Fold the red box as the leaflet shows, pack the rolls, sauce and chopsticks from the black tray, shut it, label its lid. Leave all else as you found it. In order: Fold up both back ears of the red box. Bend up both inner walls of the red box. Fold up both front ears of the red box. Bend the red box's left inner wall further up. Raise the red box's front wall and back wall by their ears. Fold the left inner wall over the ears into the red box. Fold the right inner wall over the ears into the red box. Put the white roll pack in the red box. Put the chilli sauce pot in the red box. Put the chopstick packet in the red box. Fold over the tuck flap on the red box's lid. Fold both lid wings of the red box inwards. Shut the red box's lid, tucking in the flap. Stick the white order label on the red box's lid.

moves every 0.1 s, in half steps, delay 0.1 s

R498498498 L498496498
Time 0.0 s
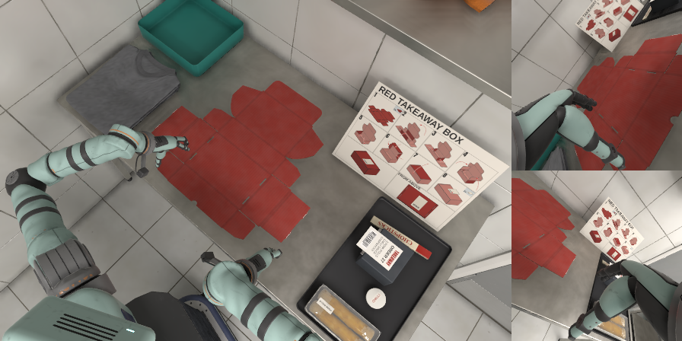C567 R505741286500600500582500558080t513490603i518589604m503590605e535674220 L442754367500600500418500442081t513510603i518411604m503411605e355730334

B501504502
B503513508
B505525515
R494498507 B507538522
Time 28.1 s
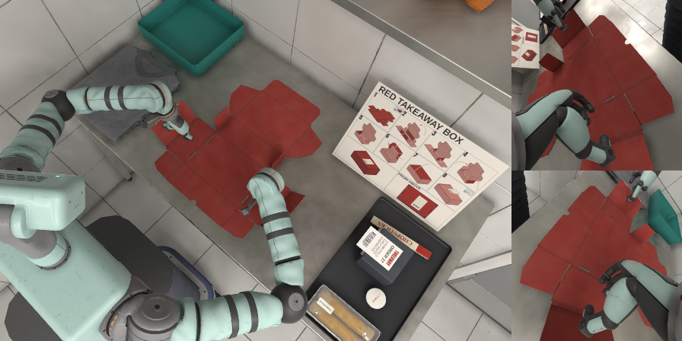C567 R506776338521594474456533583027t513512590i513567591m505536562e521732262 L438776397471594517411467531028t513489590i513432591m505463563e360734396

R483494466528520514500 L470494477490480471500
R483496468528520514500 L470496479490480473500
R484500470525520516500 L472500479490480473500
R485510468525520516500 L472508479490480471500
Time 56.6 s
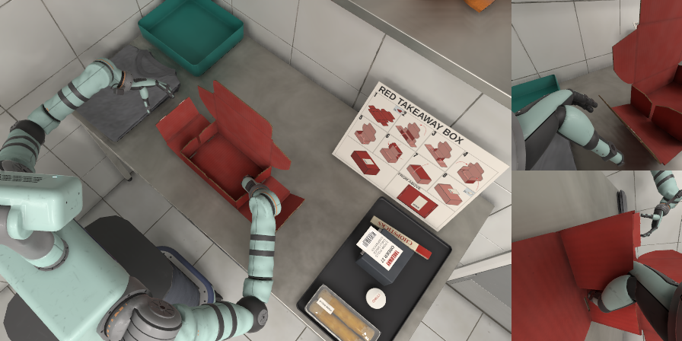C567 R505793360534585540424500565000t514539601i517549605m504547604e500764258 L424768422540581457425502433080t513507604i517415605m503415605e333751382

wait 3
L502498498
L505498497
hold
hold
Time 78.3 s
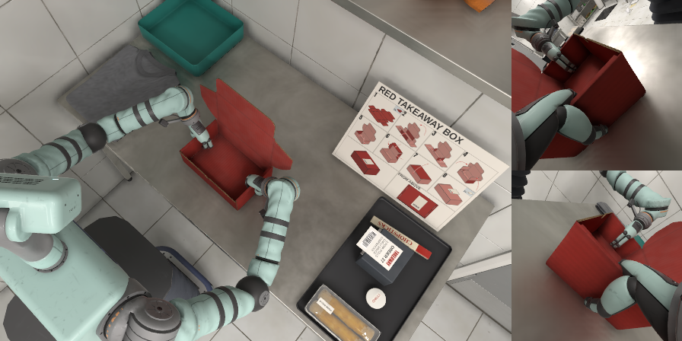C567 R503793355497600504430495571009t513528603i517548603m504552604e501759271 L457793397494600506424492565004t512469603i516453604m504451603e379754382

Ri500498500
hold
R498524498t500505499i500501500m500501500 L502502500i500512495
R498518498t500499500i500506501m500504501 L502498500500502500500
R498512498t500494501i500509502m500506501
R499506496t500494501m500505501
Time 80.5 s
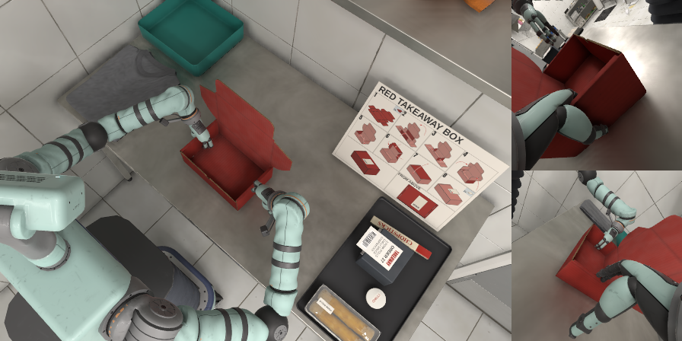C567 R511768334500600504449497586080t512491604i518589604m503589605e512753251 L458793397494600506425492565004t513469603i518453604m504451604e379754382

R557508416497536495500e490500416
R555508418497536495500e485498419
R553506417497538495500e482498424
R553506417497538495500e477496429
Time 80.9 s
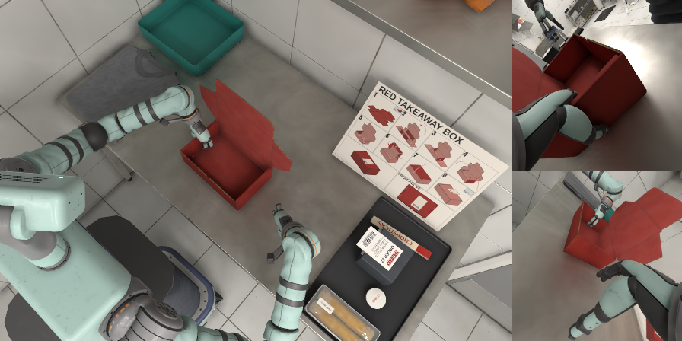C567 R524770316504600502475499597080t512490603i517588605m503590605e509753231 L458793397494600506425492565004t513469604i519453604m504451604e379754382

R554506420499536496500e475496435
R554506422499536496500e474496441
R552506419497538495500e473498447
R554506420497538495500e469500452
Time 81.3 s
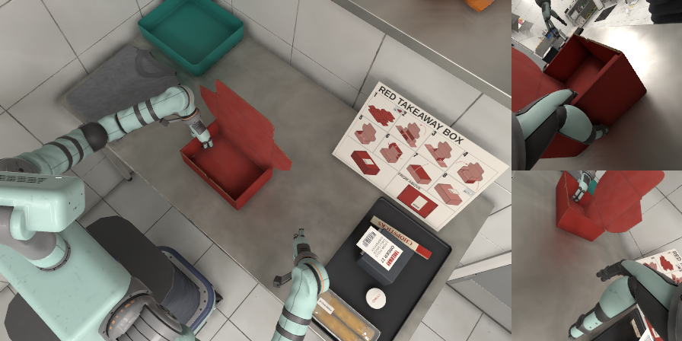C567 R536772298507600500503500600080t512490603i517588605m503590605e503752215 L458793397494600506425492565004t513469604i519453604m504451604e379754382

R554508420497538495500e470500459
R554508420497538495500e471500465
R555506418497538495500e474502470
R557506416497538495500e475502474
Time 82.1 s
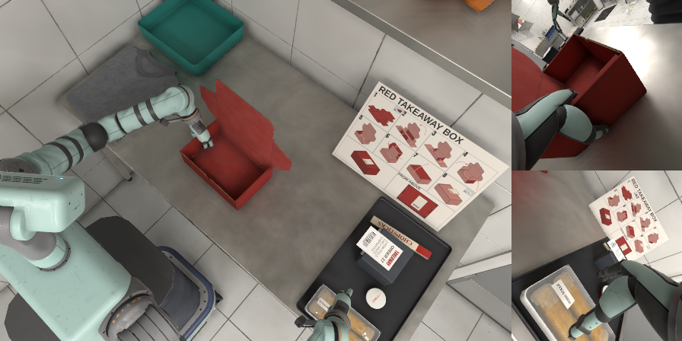C567 R561776261510599493556500583080t512490603i517588605m503590605e491752200 L458793397494600506425492565004t513469604i519453604m503451604e379754382

R519502469498514498500
hold
hold
hold
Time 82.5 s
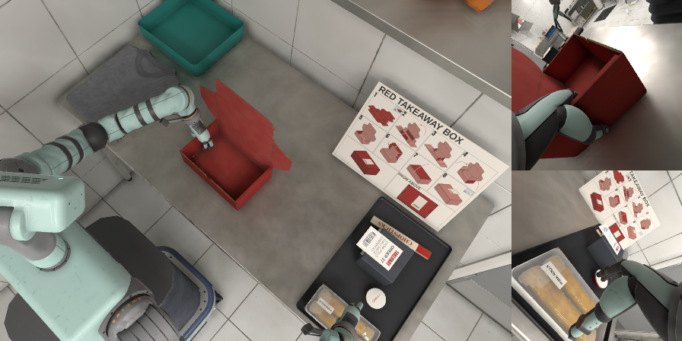C567 R565777255511599491563500578080t512490603i517588605m503590605e490752199 L458793397494600506425492565004t513469604i519453604m503451604e379754382

hold
hold
Re498520520
Re496540538
Re494546548
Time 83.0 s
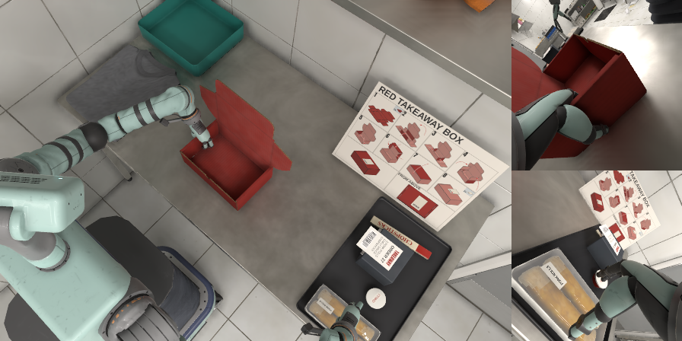C567 R565777255511599491563500578080t512490603i517588605m503590605e490754200 L458793397494600506425492565004t513469604i519453604m503451604e379754382

Re496532536
hold
hold
hold
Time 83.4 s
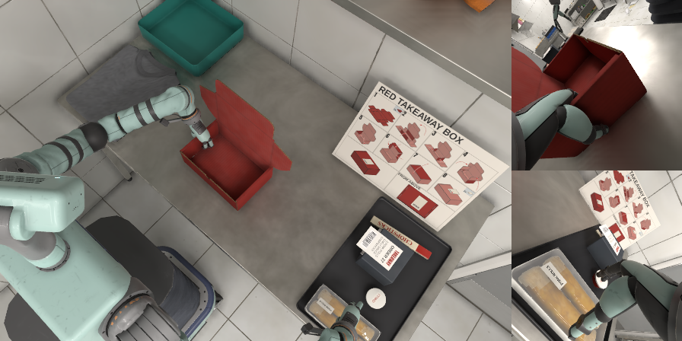C567 R565777255511599491563500578080t512490603i517588605m503590605e489761207 L458793397494600506425492565004t513469604i519453604m503451604e379754382

Rt500498500i500503499
Rt500492497i500510496m500505498
Rt500486492i500517490m500513493
Rt498483489i500518488m500516490
Rt500486489i500516488m500514489
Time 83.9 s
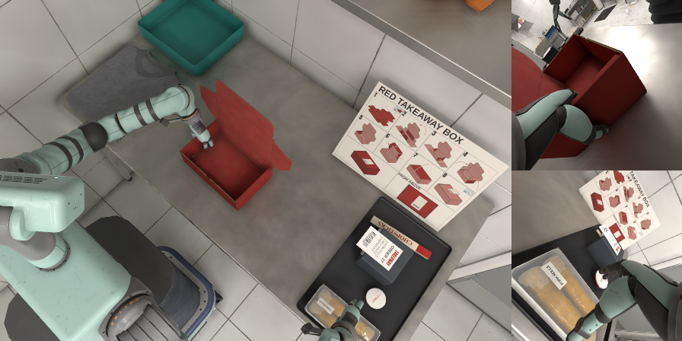C567 R565777255511599491563500578080t512479599i517599600m503598601e489761207 L458793397494600506425492565004t513469604i519453604m503451604e379754382

Ri501510490m500510491 Lm501505497
hold
Rt500499498i500501497
Rt500501500i500496503m500499501
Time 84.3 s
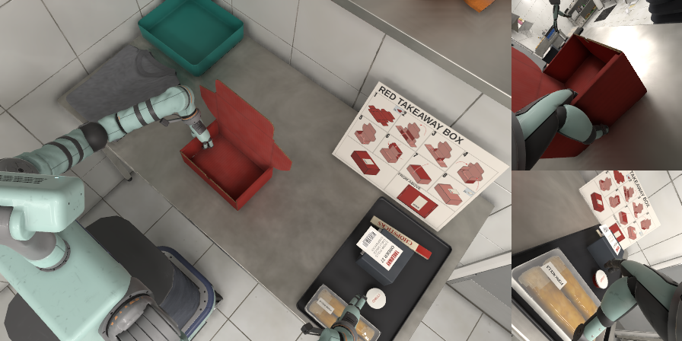C567 R565777255511599491563500578080t512469590i518611590m503610591e489761207 L458793397494600506425492565004t513469604i519453604m504452603e379754382

R498508500500502500500t500506505i500490508m500493506
R500524498t500510508i500493505m500489508
R500536498500502500500i500493505m500495504
R500540498500504500500t501501502m500495504
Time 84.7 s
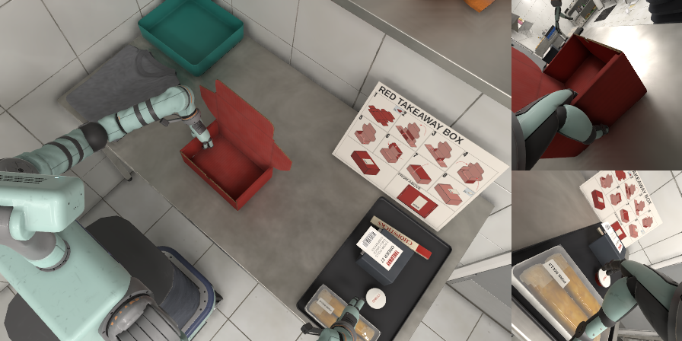C567 R566781255511599491564500577080t512476595i518603596m503603597e488762208 L458793397494600506425492565004t513469604i519453604m504452603e379754382

R500540498t501498499i500497502
R498538498t500499499e488520518
R498528500t500502501
R498518500t500501500i500498501m500499500
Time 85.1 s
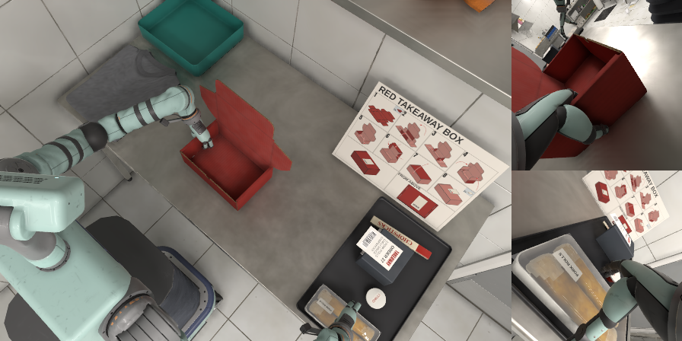C567 R566790255510599491565500576080t513477596i518599598m503600600e485766210 L458793397494600506425492565004t513469604i519453604m504452603e379754382

R498508502t500499499i500500501m500500499
Rt500501501i500501500
Rt501502502i500501500m500501500
Rt500503502i500494504m500497503 Lm500504498
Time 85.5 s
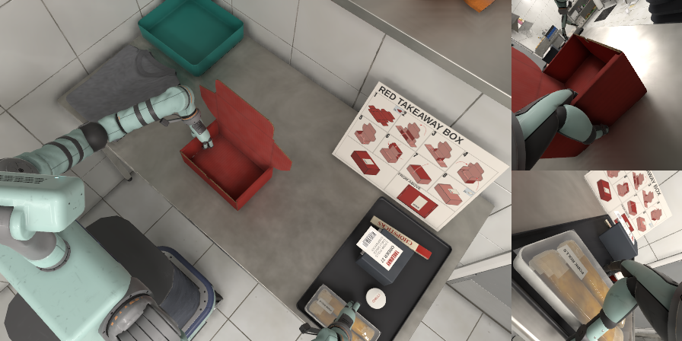C567 R566792255510599491565500576080t513478597i518599599m503599599e484767211 L458793397494600506425492565004t513469604i519453604m504452603e379754382

Rt500508504i500488506m500491506
Rt499512506i500483506m500488506
Ri500496502m500487503
Rt500498498m500488501
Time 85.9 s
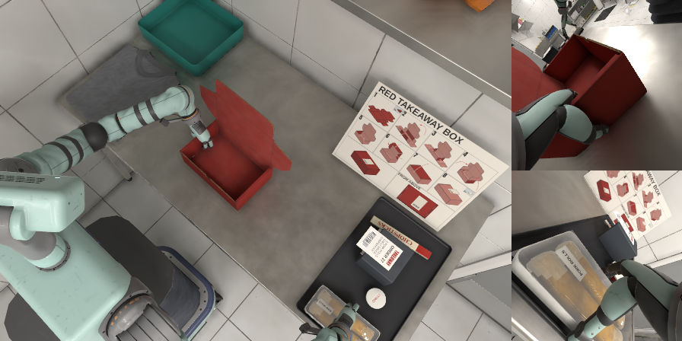C567 R566792255510599491565500576080t512481600i518591603m503590605e484767211 L458793397494600506425492565004t513469604i519453604m504451604e379754382

Rt501500499m500499500
Rt501516505i500490503m500499500
Rt500526508i500486504m500498501
Rt500529508i500484504m500494501
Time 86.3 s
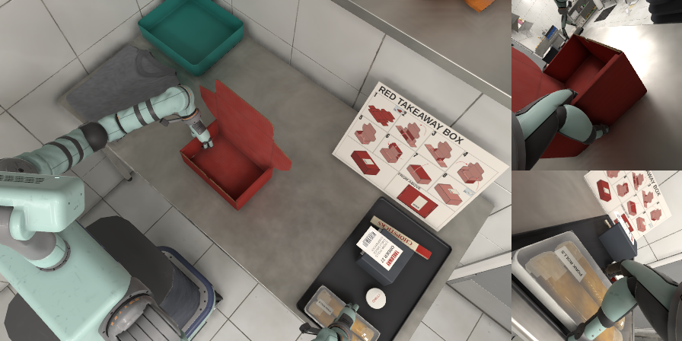C567 R566792255510599491565500576080t513483600i518591603m503587605e484767211 L458793397494600506425492565004t513469604i519453604m504451604e379754382

Rm500492501
hold
hold
R498488500i499487503
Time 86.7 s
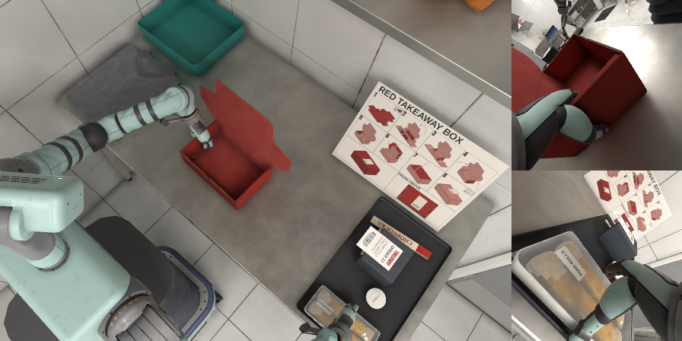C567 R566792255510599490565501576080t511483601i518590603m503587605e484767211 L458793397494600506425492565004t513469604i519453604m504451604e379754382

R498472500
R500446500
R495424503
R489406512t500525506i500486504m500491501e530468486
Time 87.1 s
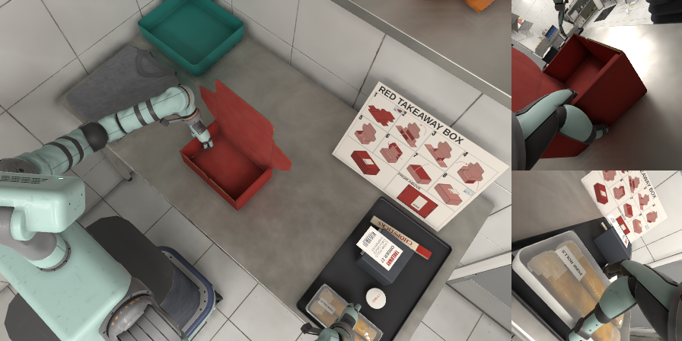C567 R566784255510599491565500576080t512484601i518590603m503588605e486765210 L458793397494600506425491565004t514469604i519453604m504451603e379754382

R481402522
R465426550
R447458574e520492511
R438480587500502500500e515506524
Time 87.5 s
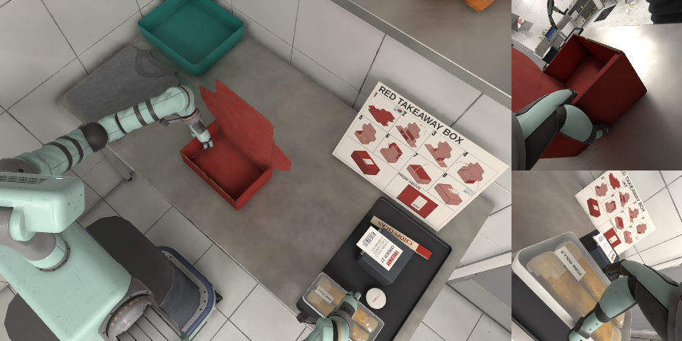C567 R561768263511599491565500576080t512484601i518591603m503588605e492758207 L458793397494600506425491565004t514469604i519453604m504451603e379754382

R435490590e514508530
R435492590e517508536
R436494588t499524506e522508542
R438496589e524508550
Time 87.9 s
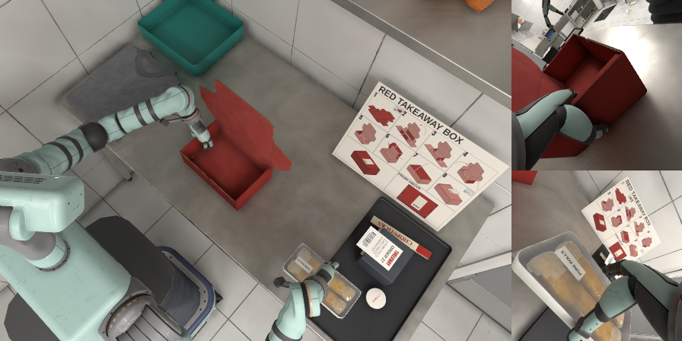C567 R547767282511599490566500575080t512484601i518591603m503588605e495759213 L458793397494600506425491565004t514469604i519453604m504451603e379754382

R438494589502502500500e524508559
R438492589e524510567
R436494588e520512576
R436494588e515510583
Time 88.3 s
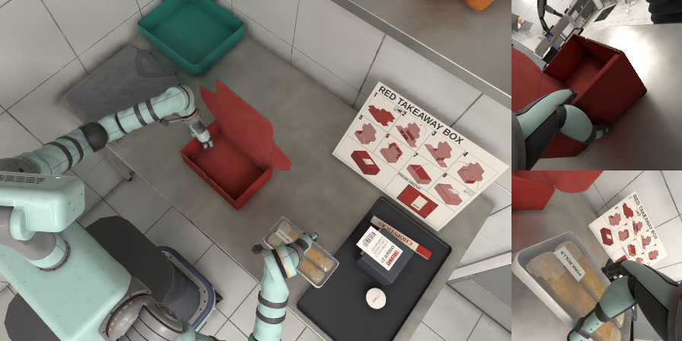C567 R534767302511599490567500574080t511488603i518587604m503587606e500761225 L458793397494600506425491565004t514469604i519453604m504451603e379754382

R438498589t502520502i499489502m500492499e509510590
R438498589t502514500m500494499e502512595
R448496570500502500500t501489497i500504498m500499499e495508579
R474496533t500485497e496502538
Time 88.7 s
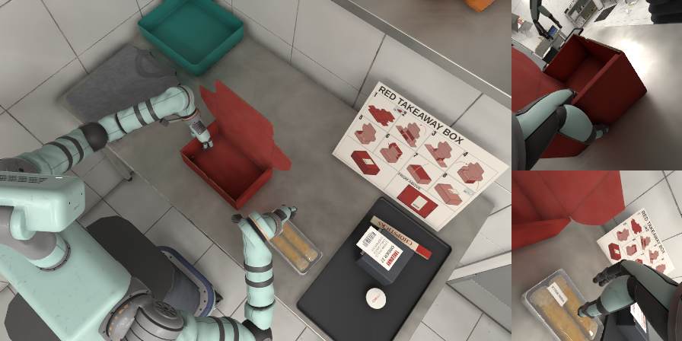C567 R521767321511599490567500574046t513515607i517572608m503575605e502764244 L458793397494600506425492565004t514469604i519453604m504451603e379754382

Rt500488498i501506498m500502500
R498498498m500499500
Rt500509500i500494500m500496500
Rt500500499i500498500m500501500 L498498500
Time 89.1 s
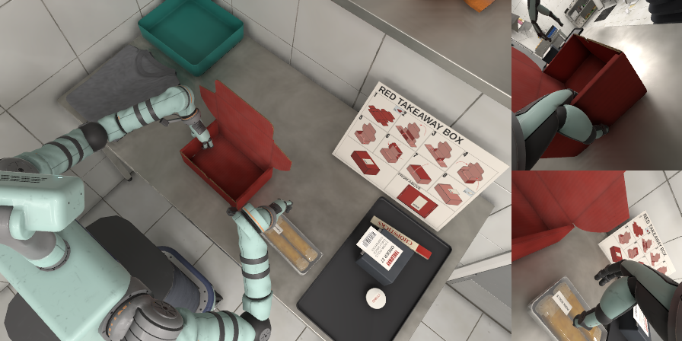C567 R519767324511599490567500574063t513501605i518579605m503576605e502764249 L458793397494600506425492565004t514469604i519453604m504451604e379754382

Rt500506500i500495500m500499500
Rt500513499i500491500m500497500
Rt501520499i500487500m500494500
Rm500495500
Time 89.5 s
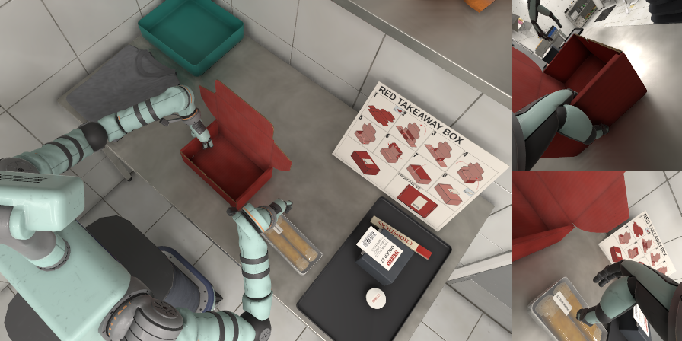C567 R519767324511599490567500574052t513509605i518572606m503575605e502764249 L458793397494600506425492565004t514469604i519453604m504451604e379754382

Rt499492500i500502500m500498500
Rt499482500i500511499m500504500
Rt499481500i500513499m500507500
Rt500489500i500508500
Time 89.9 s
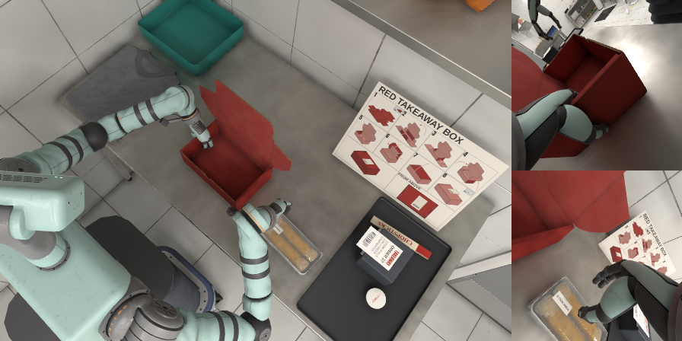C567 R519767324511599490567500574050t513509604i518571605m503573605e502764249 L458793397494600506425492565004t514469604i519453604m504451604e379754382

hold
hold
R504504493t500497500i500503500m500503500
R509512488500502500500t500492500i500508500m500508500
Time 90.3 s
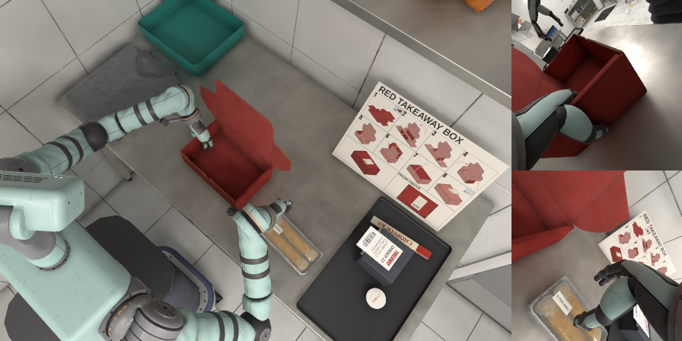C567 R519767324511599490567500574063t513501604i518577605m503577605e502764249 L458793397494600506425492565004t514469604i519453604m504451604e379754382

R514518483500504500500t500488498i500513498m500513499
R516520481500504500500t500485495i500515495m500516496
R516522481t499486493i500514493m500515494
R516522481500504500500t499490495
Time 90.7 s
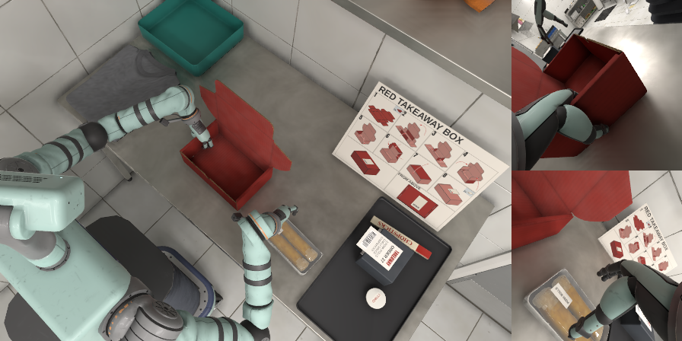C567 R522772320510599490569500572080t513487602i518592602m503593603e501764244 L458793397494600506425492565004t514469604i519453604m504451604e379754382

R517522479t500494497
R516522481500504500500
R516522481
R516522481500504500500
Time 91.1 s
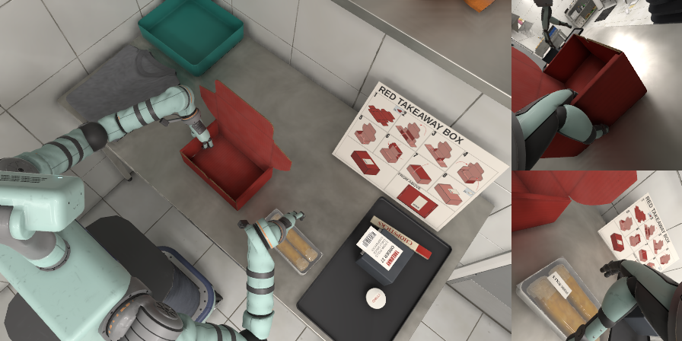C567 R526777316509599490571501570080t512479598i518599598m503600599e500765238 L458793397494600506425492565004t514469604i519453604m504451604e379754382

R514518483
R511514486500502498500
R506506491
hold
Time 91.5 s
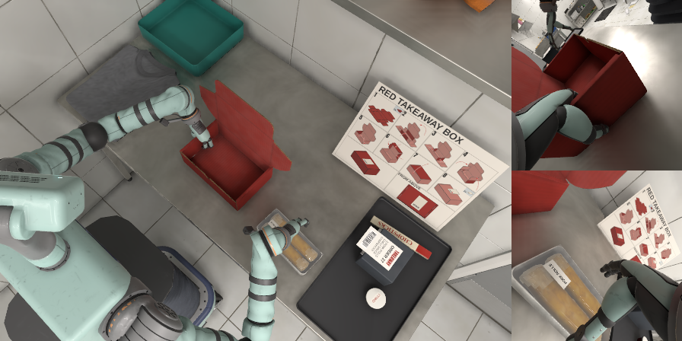C567 R530781313510599490572500569080t512479598i518599598m503600599e499765233 L458793397494600506425492565004t514469604i519453604m504451604e379754382

hold
hold
R498512500
R498530500
R498538498
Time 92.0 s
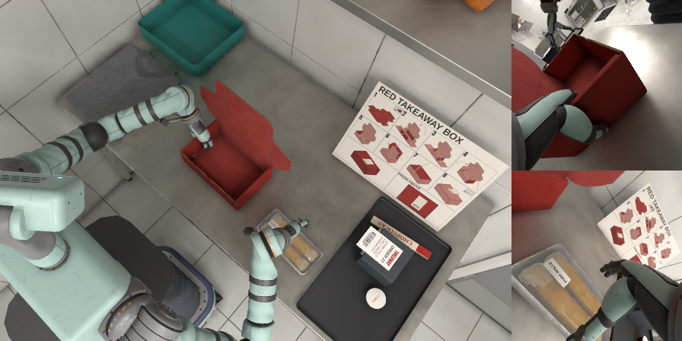C567 R530783313510599490572500569080t512479598i518599598m503600599e498765232 L458793397494600506425492565004t514469604i519453604m504451604e379754382

R498540498
R498532500
R498518500502502500500
R498508500
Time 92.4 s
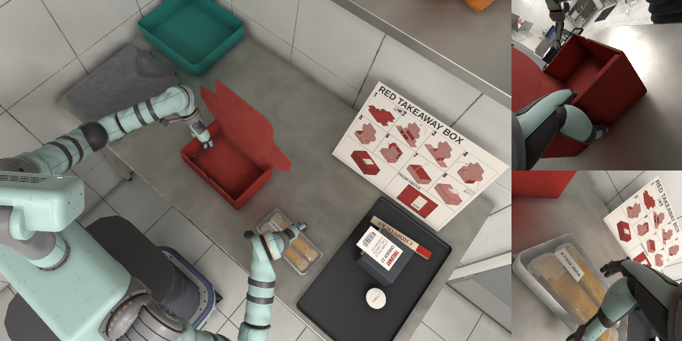C567 R530791312510599490572500569080t512479598i518599598m503600599e496766230 L458793397494600506425492565004t514469604i519453604m504451604e379754382

R498500500500500500500
hold
hold
Rt500503502i500497502m500498502
Rt500509505i500492505m500492505
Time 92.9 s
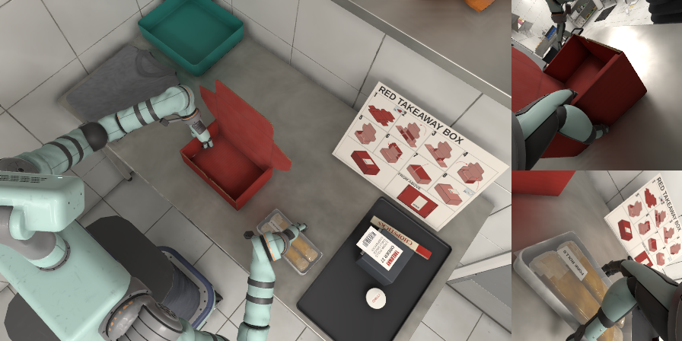C567 R530793312510599490573500569080t512479598i518599598m503600599e495767230 L458793397494600506425492565004t514469604i519453604m504451604e379754382

Rt500512506i500488507m500488506
Ri500487505m500487504
Rt501504502i500498501m500488502
Rt501509503i500495502m500501500
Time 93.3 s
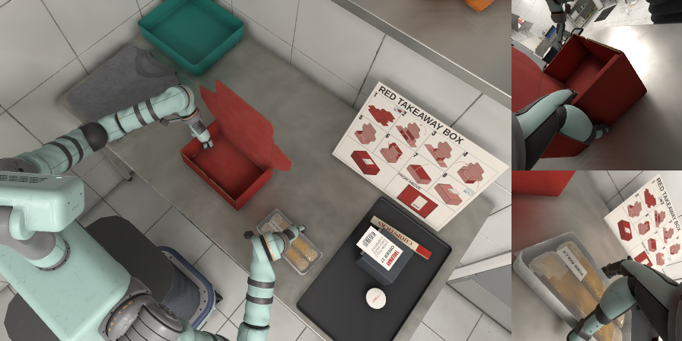C567 R530792312510599490573500569080t512484601i518594602m503590605e495767230 L458793397494600506425492565004t514469604i519453604m504451604e379754382

Rt501519506i500492503m500501500
Rt500526506i499485504m500497500
Rt500527506i499483505m500493501
Rt500525505
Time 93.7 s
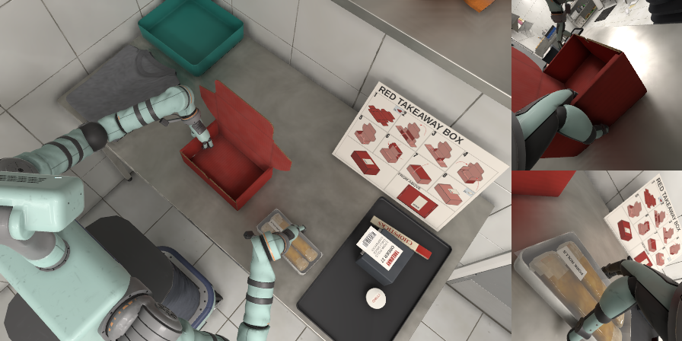C567 R530792312510599490573500569080t512485602i518594602m503590605e495767230 L458793397494600506425492565004t514469604i519453604m504451604e379754382

Rt501524505m500492501
Ri500483505
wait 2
R498488500
R498474500
R498452500
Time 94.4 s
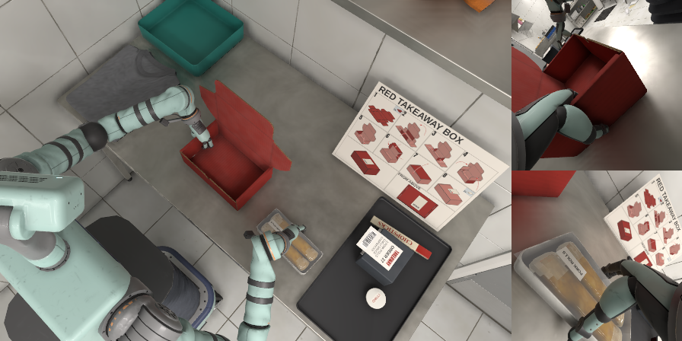C567 R530791312510599490573500569080t512487602i518593602m503590605e496767230 L458793397494600506425492565004t514469604i519453604m504451604e379754382

R498434500
R495412503
R490402510 Lt502481492i498512496m500503499
R472422535 Lt502479491i498513495
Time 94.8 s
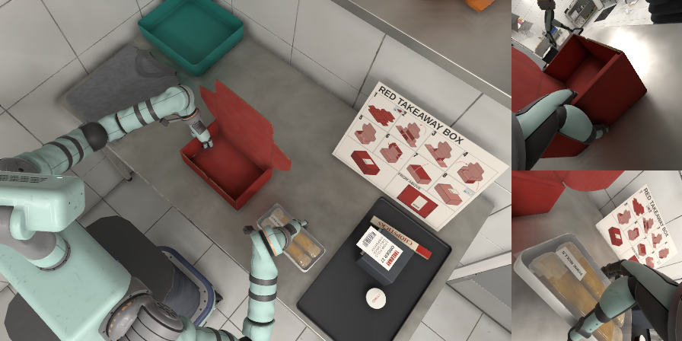C567 R529776313510599490573500569080t512487602i519593602m503590605e499765233 L458793397494600506425491565004t514469604i519453604m504451604e379754382

R454448560500498500500 Lt502481492i498512495
R444470576 L498498500t503479490i498513494m500504498
R439486581500496500500 Lt503478490i498514494
R437492580 Li499513494
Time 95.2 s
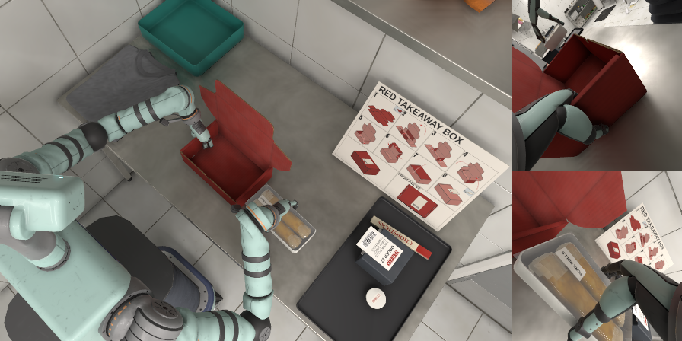C567 R520767326510599490572500570080t512487602i518593602m503590605e502764250 L458793397494600506425492565004t513469604i517453605m504451604e379754382

R435492580500498500500t501522505i499483505
R436492578500498500500
R434492578502496500500e477490577 Lt503485494i499509497m500502499
R434492578e476484573 Lt503484493i499510496m500503499
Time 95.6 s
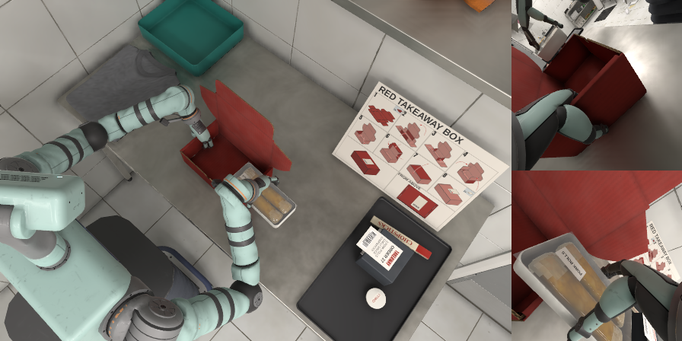C567 R508767342510599489571501571080t512486602i518593602m503590605e496765269 L458793397494600506425492565004t513468604i518452605m504451604e379754382

R436494576e474482570
R441500573500496500500 Lt502485494i500509497m500503499
R448504568
R462502551502498500500 Lt503483493i500511496m500504498
